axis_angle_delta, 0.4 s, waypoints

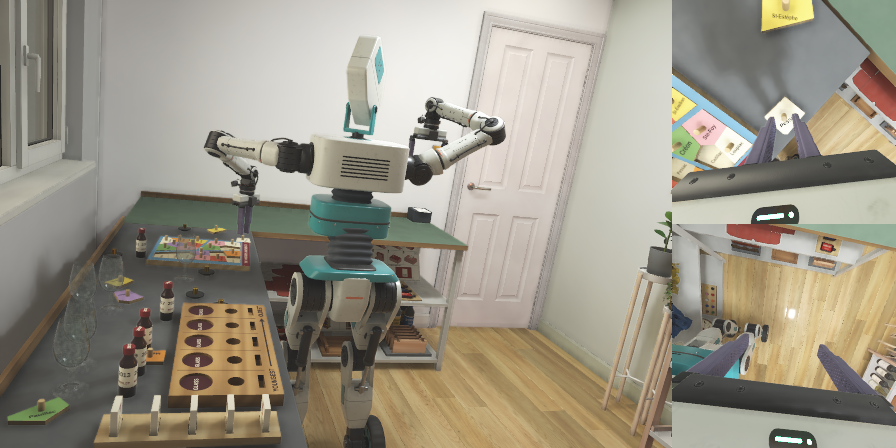R 281 -373 423, 0 0 -100, 0 -100 0, 128. L 491 327 50, 0 0 -100, 71 -70 0, 31. Base. Camera -1669 540 614, 94 -27 -22, -25 -96 13

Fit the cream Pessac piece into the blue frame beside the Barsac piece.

right position: 0.0 0.0 0.0
left position: 0.1 0.0 -2.2
base: 0.0 0.0 0.0
